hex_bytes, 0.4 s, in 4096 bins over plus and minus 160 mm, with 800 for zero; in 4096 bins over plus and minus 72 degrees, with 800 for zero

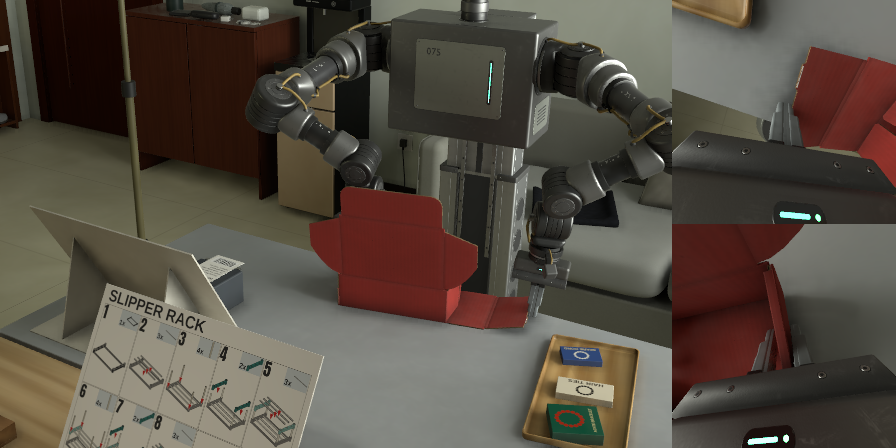R 37 895 1787, -14 89 -43, -95 0 31, 20. L 422 905 1679, -10 100 1, -94 -10 32, 0. Base. Camera 1684, 0 39 92, 100 -1 0

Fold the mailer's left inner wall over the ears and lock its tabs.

800800800800800800D178328DA7024A997277EE40800800800
